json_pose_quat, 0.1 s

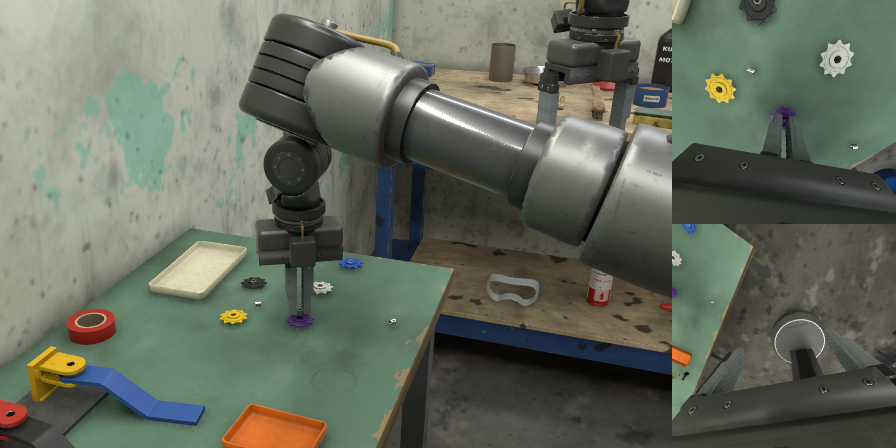R 455 47 266, 0 0 -100, 0 -100 0, 110. L 593 385 29, 0 0 -100, -28 -96 0, 7. Camera -227 740 523, 82 -41 -39, -44 -90 1
{"right": {"position": [0.455, 0.047, 0.266], "rotation": [0.000, 1.000, 0.000, 0.000], "gripper": 0.110}, "left": {"position": [0.593, 0.385, 0.029], "rotation": [0.001, 0.990, -0.139, 0.002], "gripper": 0.007}}

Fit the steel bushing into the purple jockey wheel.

{"left": {"position": [0.593, 0.385, 0.024]}}
